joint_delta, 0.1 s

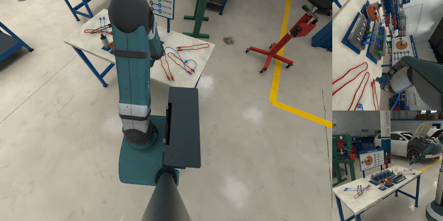R joints 93 29 119 -27 -46, 20 -602 1007, -45 -46 -76, 54 -82 18, 4, tips 15 34 124, 16 62 125, 7 45 63. Torso joints 673. Base. Head -86 66. Camera -54 114 1602, 3 -41 -91, -100 -8 0

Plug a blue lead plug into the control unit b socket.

R501500500500500496t502512496i502489496m500500500 B552499468
